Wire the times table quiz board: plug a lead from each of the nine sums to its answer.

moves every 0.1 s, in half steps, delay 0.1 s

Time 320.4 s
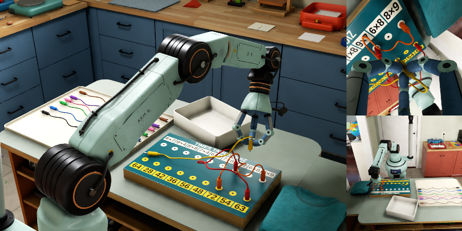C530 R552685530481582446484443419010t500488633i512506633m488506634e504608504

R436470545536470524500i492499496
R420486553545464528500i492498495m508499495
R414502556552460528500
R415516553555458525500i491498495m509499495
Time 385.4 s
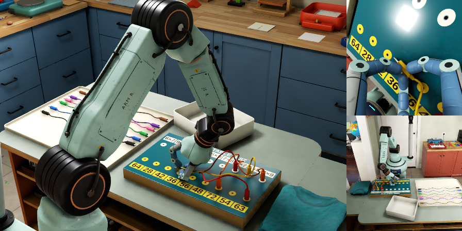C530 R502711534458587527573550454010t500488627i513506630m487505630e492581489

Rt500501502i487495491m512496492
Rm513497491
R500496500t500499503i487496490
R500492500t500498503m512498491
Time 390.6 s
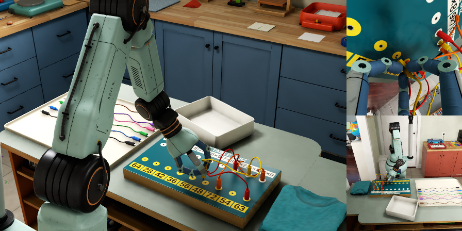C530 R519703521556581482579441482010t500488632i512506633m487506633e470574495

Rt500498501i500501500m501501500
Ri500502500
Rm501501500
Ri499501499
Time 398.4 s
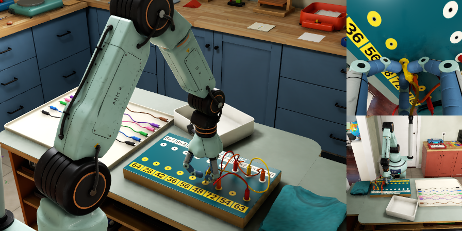C530 R520707521500600500600500492012t500486633i512507632m487507632e482573485

R495504498i494501498
R493504499
R496504500
Rm508497497
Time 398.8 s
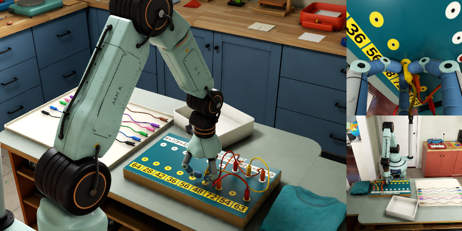C530 R519707521500600500600500492013t500486633i512508632m487507633e482573485

R500504500i494499499
hold
hold
hold
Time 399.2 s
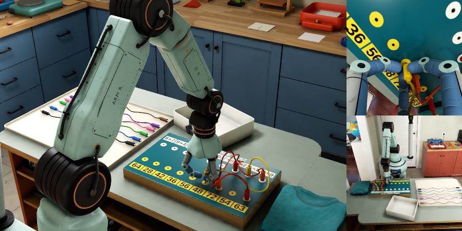C530 R519707521500600500600500492012t500486633i512508633m487506633e482573485

R502502499m508499496
R504500498i495499498
R506500499
R506502499
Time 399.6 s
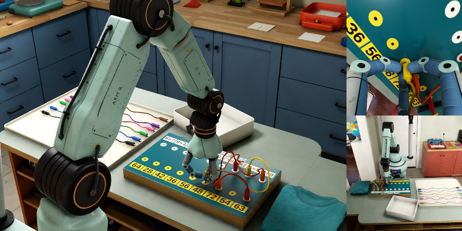C530 R519707520500600500600500492012t500486633i512507633m488506633e482573485

hold
Rm507500496
R498502501m507501496
R496502500
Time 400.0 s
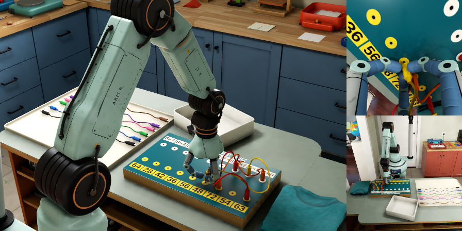C530 R520707520500600500600500492011t500486633i512507632m488506633e483573485

R496502500
hold
hold
R497504499
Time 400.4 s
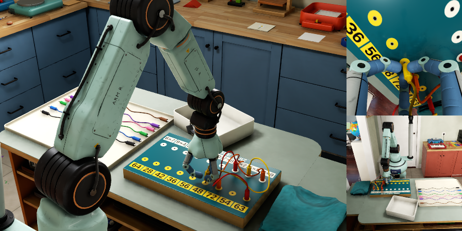C530 R519707520500600500600500492012t500486633i512507633m488507632e482573485

R495506498
Rm507500496
R497506499
R502506499m506500497
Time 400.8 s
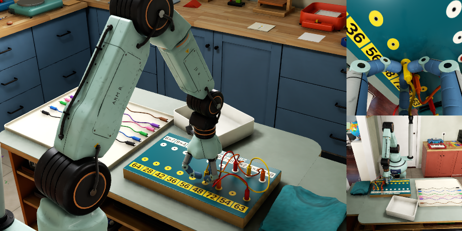C530 R519708520500600500600500492012t500486633i513507633m488507632e482573485

R504506500
R504506500
R504506500
Ri494500499
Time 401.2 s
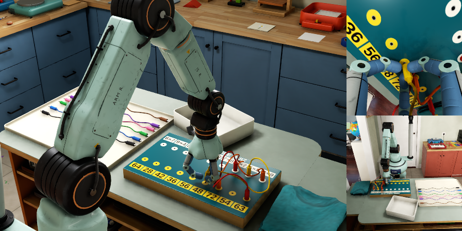C530 R520708520500600500600500492012t500486633i513507632m489507631e483573486

R502504499m505501499
hold
hold
Rt500505500i496500499m502501500
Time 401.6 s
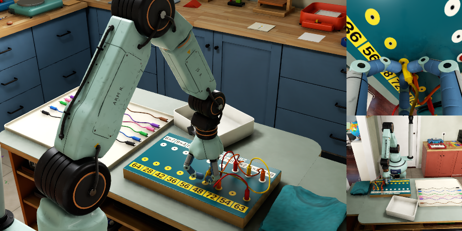C530 R520708520500600500600500492011t500486633i512507633m488507632e483573486

R498502501i499500500m500500501
Rt500505500m499500501
Rt500505500
R496504500t500501499i498499499m502499499
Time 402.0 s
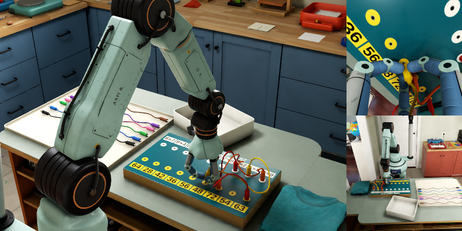C530 R520708520500600500600500492009t500491633i513507633m487507633e483573486

Rt500504496i493497496m507497496
R498504501t500507494i489494493m511494493
R498504501i488494492m512494492
Rt500507495
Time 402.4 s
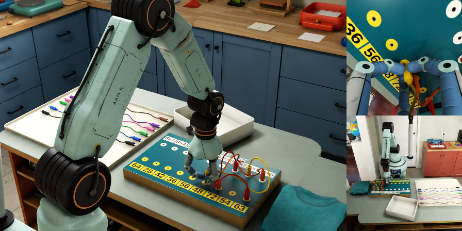C530 R519708520500600500600500492007t500493632i512506632m488507632e483573486

hold
hold
R497504499t500508495i487493492m512493492
hold
R497508499
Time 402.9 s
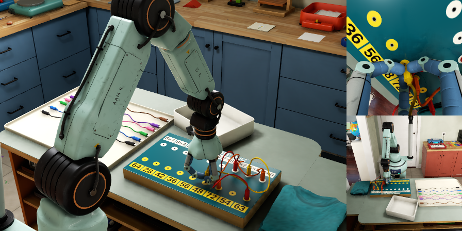C530 R519708520500600500600500492007t500493632i512507632m488507632e483573486

R497510499
hold
R500508500
hold
